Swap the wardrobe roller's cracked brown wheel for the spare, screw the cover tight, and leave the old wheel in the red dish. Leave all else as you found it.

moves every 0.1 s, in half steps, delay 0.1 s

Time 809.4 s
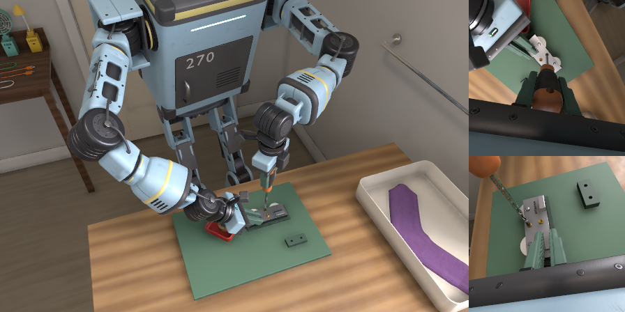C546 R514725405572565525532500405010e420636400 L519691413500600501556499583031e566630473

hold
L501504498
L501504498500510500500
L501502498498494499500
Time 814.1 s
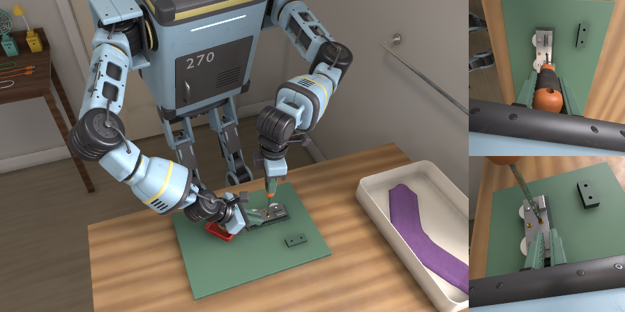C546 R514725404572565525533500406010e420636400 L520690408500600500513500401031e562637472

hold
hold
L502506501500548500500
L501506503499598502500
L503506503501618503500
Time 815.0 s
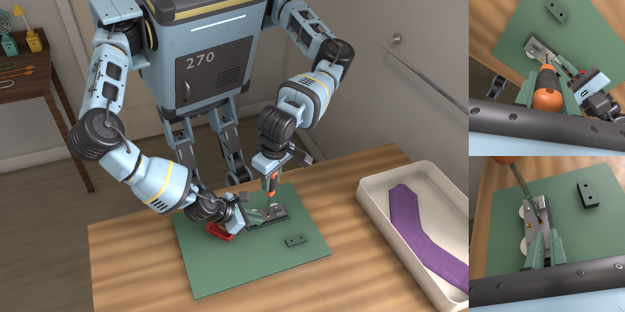C546 R514725404572565525533500406010e420636400 L520690409500600500416500445031e564634472

L504506500499614502500
L504506500499616502500
L504506500500616500500
L503506497500616500500
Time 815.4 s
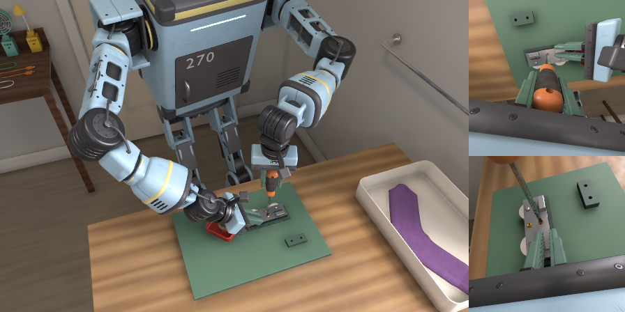C546 R514725404572565525533500406010e420636400 L521690409500600500404500527031e564632472

L503506497500616500500
L503506497499616502500
L503506497499616502500
L502506496499616502500
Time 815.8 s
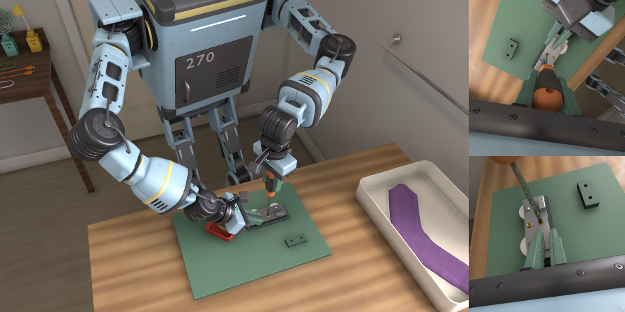C546 R514725404572565525533500406010e420636400 L521690408500600500457499590031e564631472

L502506496500616500500
L500504496500614500500
L500504496499614502500
L499504497499616502500
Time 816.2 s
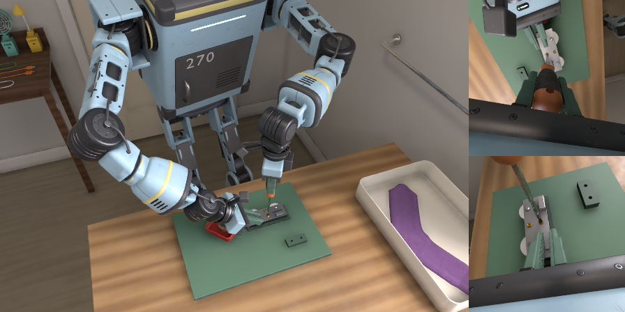C546 R514725404572565525533500406010e420636400 L521690408500600501530499596031e563630471

L499502497499616502500
L498502499499616502500
L498502499499618502500
L498500499499604502500
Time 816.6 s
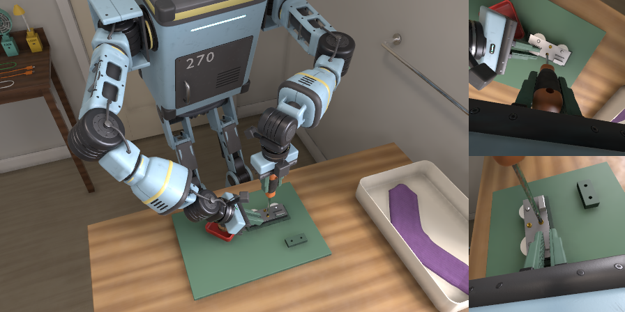C546 R514725404572565525533500406010e420636400 L521690407500600501592500540031e563629471

L498496499500562500500
L500494500500506500500
L501494498500442500500
L503498499501400498500
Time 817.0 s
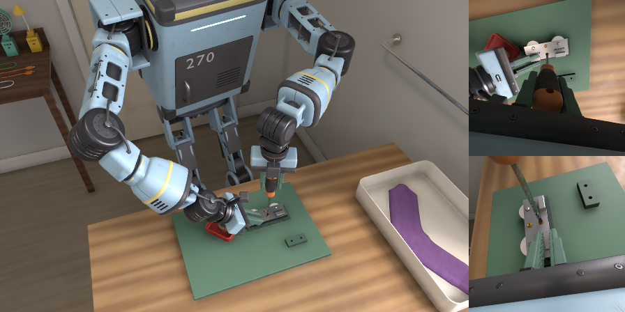C546 R514725404572565526533500406010e420636400 L520690407500600501600500501031e563628471

L502500501501386498500
L502500501499384497500
L504500502499386497500
L503500503501386498500
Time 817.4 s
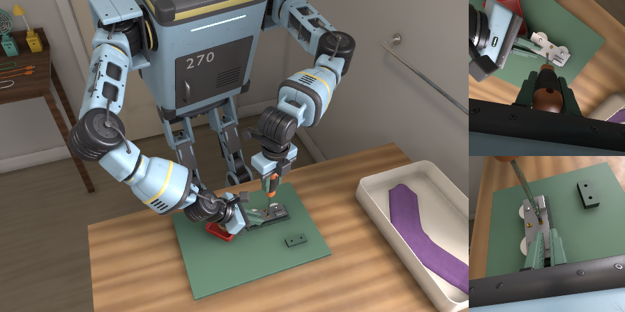C546 R514725404572565526533500406010e420636400 L521690407500600500566500576031e563629471

L503500503500386500500
L501502503500386500500
L501502503501386498500
L499500502501386498500
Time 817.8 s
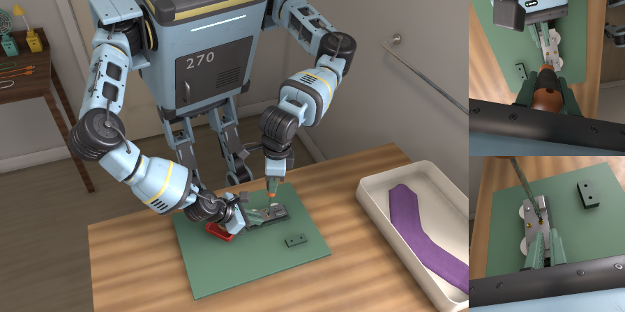C546 R514725404572565526533500406010e420636400 L521690408500600500497500600031e564630472

L499498502499386497500
L498500504499386497500
L498500504501384498500
L497500501501386498500
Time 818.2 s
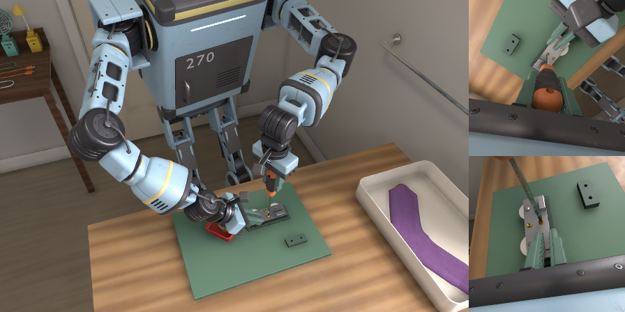C546 R514725404572565526533500406010e420636400 L521690408500600500417500555031e564631472

L497500501501386498500
L497500501499386497500
L498500499499386497500
L498500499500386500500
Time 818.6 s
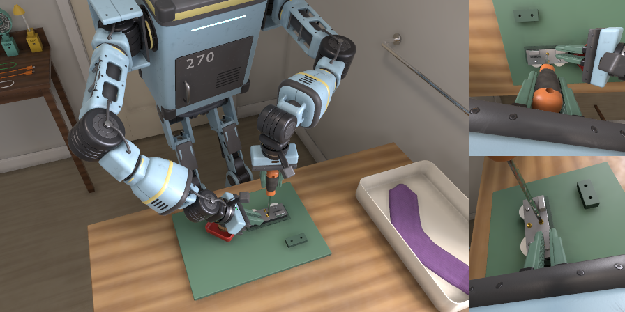C546 R514725404572565526533500406010e420636400 L520690409500600500404501473031e564632472

L496502498500384500500
L498500499501382498500
L498500499501380498500
L499500497501380498500
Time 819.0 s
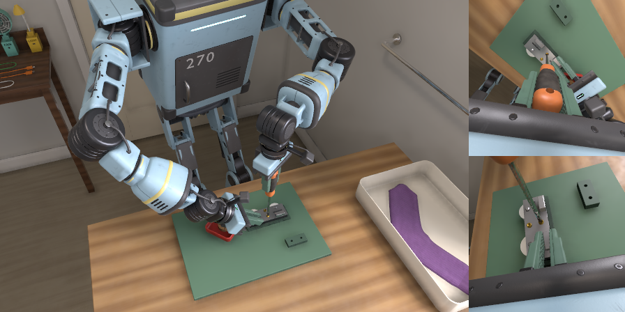C546 R514725404572565526533500406010e420636400 L520690408500600501458500409031e563634472

L499502497501408498500
L498506499500462500500
L500508500500502500500
hold
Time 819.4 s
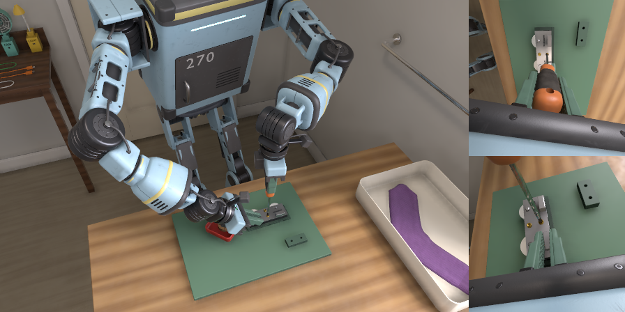C546 R514725404572565525533500406010e420636400 L520690408500600500508500400031e563635472

hold
L499504502500550500500
L501504503499600502500
L503504503499618502500
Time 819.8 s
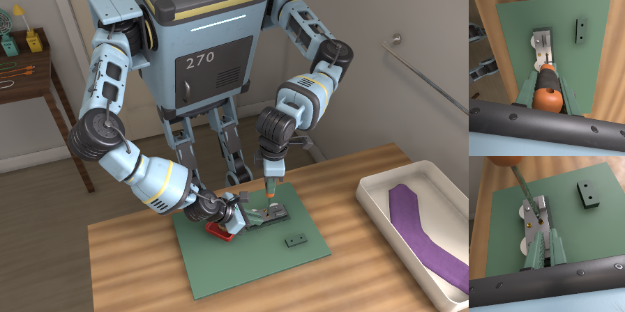C546 R514725404572565525533500406010e420636400 L520690408500600500492500400031e563635472

L504504502501620503500
L502504501500620500500
L504504502500620500500
L504504502499620502500
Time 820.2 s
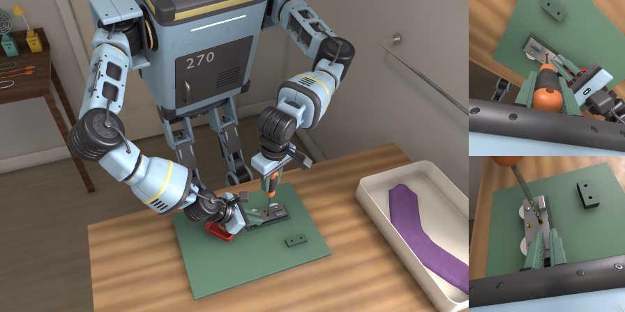C546 R514725404572565525533500406010e420636400 L520691408500600501418500442031e564633472

L504504500501620503500
L504504500499622502500
L503504499499622502500
L503504497499620502500
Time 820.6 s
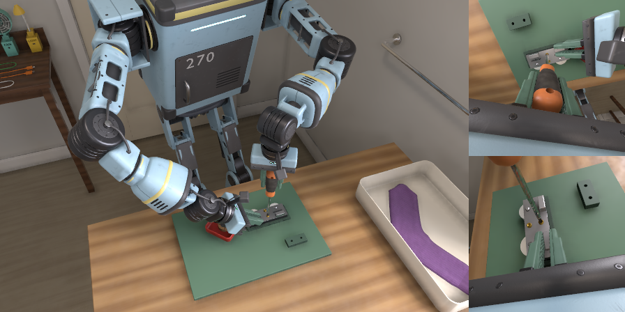C546 R514725404572565525533500406010e420636400 L521691409500600500407499537031e564631472

L503504497500620500500
L503504497499620502500
L502504496499620502500
L502504496499620502500
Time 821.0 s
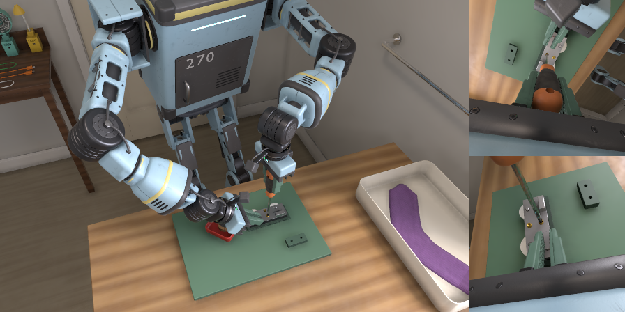C546 R514725404572565525533500406010e420636400 L521691408500600501459499591031e564630472

L499504497499620502500
L499504497499620502500
L499504497499620502500
L499502497499622502500
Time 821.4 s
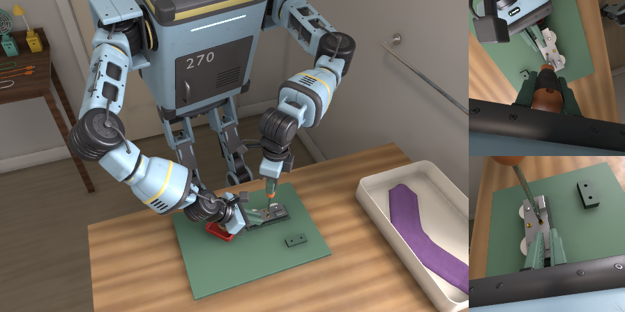C546 R514725404572565525533500406010e420636400 L521691408500600501544499590031e563629471

L498502499499620502500
L498502499499620502500
L498500499499610502500
L498498499500570500500
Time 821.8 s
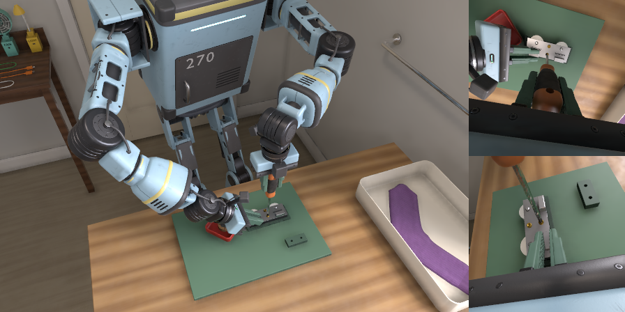C546 R514725404572565525533500406010e420636400 L520691407500600501599500512031e563628471

L498494499500518500500
L501494498500454500500
L503498499499406497500
L504500502501386498500
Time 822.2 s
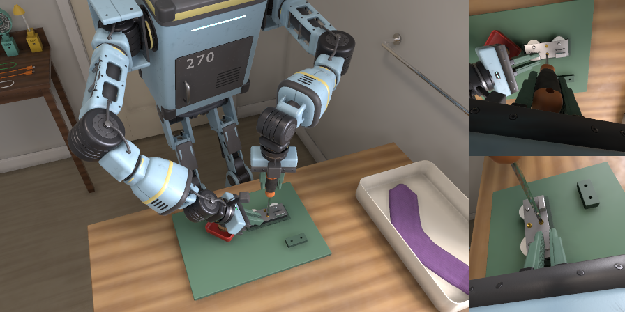C546 R514725404572565525533500406010e420636400 L520690407500600501599500517031e563628471

L502500501500384500500
L504500502501386498500
L503500503501386498500
L501500503499386497500
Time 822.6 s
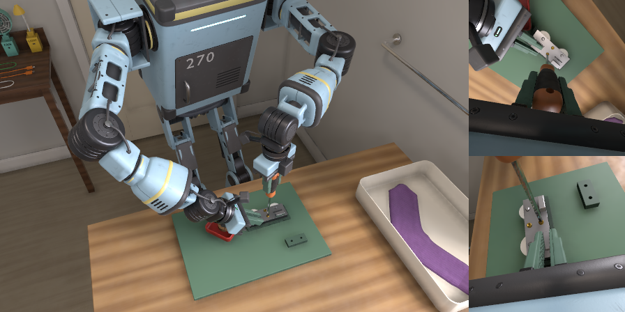C546 R514725404572565525533500406010e420636400 L521690407500600501552499585031e563629471

L501500503499386497500
L501500503501386498500
L501502503500386500500
L499502502500386500500
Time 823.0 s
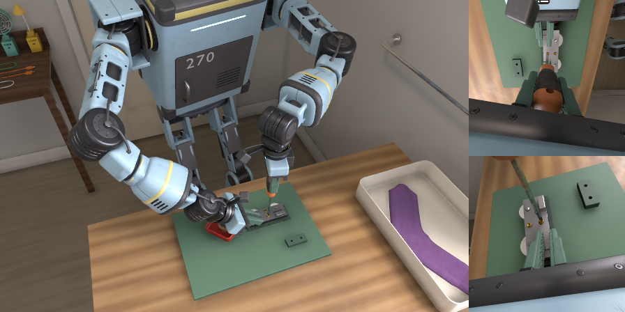C546 R514725404572565525533500406010e420636400 L521690408500600501480499598031e564629472

L498500504501386498500
L499498502499386497500
L497498501499386497500
L497500501501384498500
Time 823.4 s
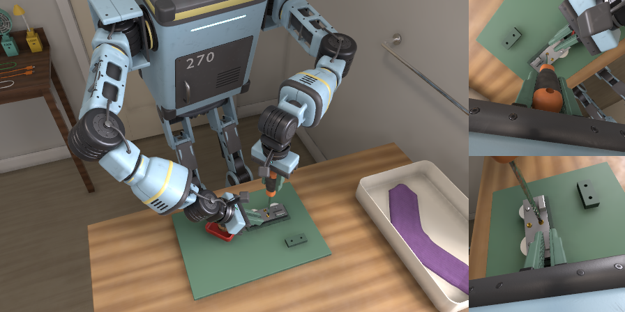C546 R514725404572565525533500406010e420636400 L521690408500600500409500541031e564631472

L497502501501384498500
L497500501501386498500
L497500501501386498500
L496500498501384498500
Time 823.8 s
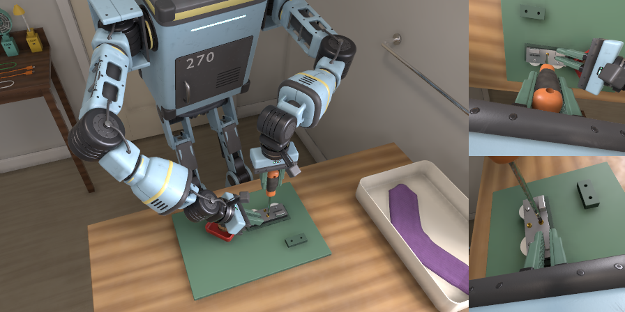C546 R514725404572565525533500406010e420636400 L520690409500600501409500458031e564632472

L497500497501382498500
L499500497499382497500
L499500497499380497500
L498502499501398498500e495516502
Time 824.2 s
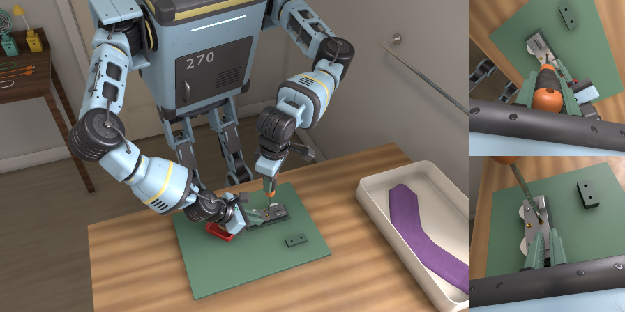C546 R514725404572565526533500406010e420636400 L520690408500600501464501407031e563633472

L498506499500450500500
L500508500500496500500
L500504500500508500500
hold
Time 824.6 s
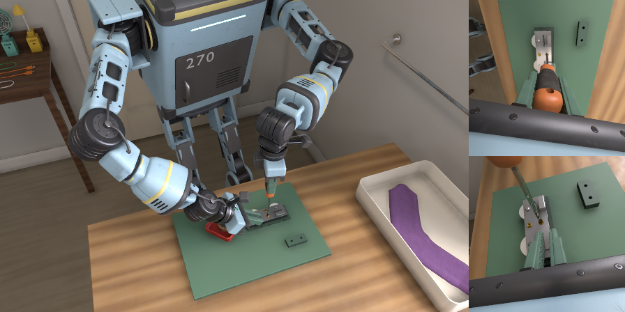C546 R514725404572565525533500406010e420636400 L520691408500600500506500400031e562635472

L500504500500502500500
hold
L502504501500516500500
L502504501499560502500
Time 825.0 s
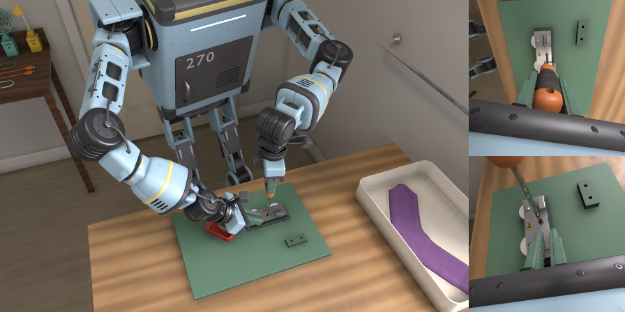C546 R514725404572565525533500406010e420636400 L520691408500600500501500400031e562635472

L501504503499600502500
L501504503499616502500
L502504501500620500500
L504504502501620503500
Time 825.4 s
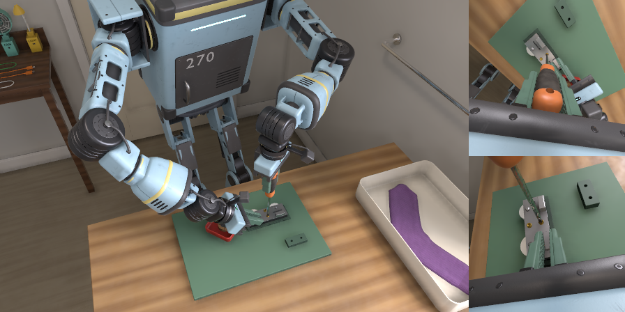C546 R514725404572565525533500406010e420636400 L520691408500600500430500429031e563634472

L504504502499620502500
L504504502499620502500
L504504500500620500500
L505504498502620501500
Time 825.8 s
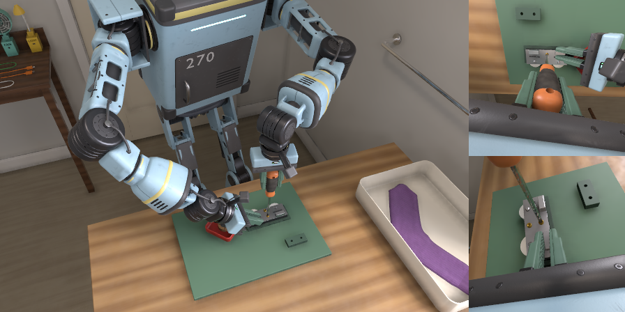C546 R514725404572565525533500406010e420636400 L520691409500600500400500498031e564632472

L505504498499620502500
L503504497499620502500
L503504497499622502500
L502504496500620500500
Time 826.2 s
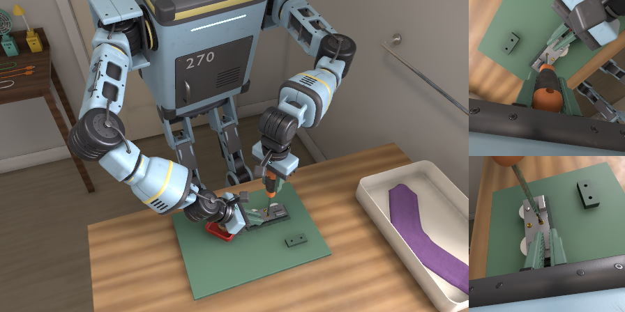C546 R514725404572565525533500406010e420636400 L521691408499600501435499576031e564631472

L502504496499620502500
L502504496499620502500
L501504498499622502500
L499504497499622502500
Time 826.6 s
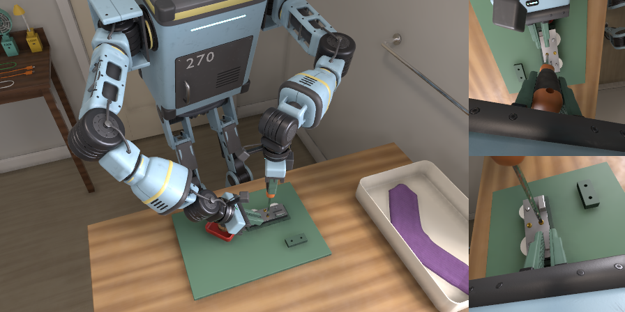C546 R514725404572565525533500406010e420636400 L521691408500600501517499599031e563630471

L499504497499620502500
L499502497499620502500
L498502499499620502500
L496502498499620502500
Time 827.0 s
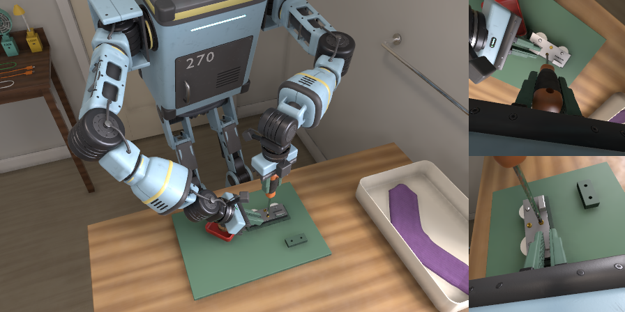C546 R514725404572565525533500406010e420636400 L521691407500600501592500539031e563629471

L496500498500604500500
L498496499500560500500
L500494500500504500500
L503494499498442499500
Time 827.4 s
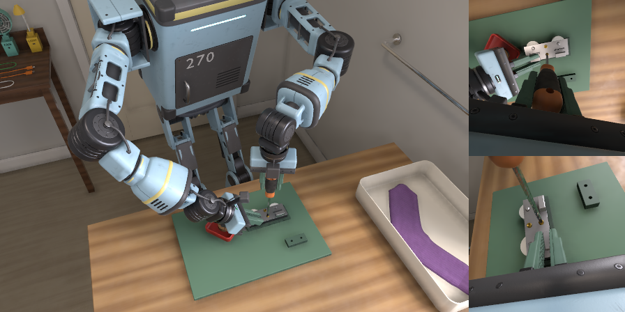C546 R514725404572565525533500406010e420636400 L520690407500600501600500493031e562628471

L503498499498400499500
L504500502500386500500
L504502502501386498500
L502500501501386498500
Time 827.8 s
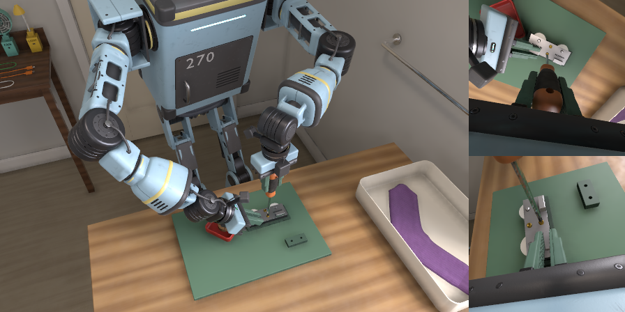C546 R514725404572565525533500406010e420636400 L521690407500600501574500568031e563628471

L501500503501386498500
L501500503501386498500
L501500503499386497500
L501500503499384497500
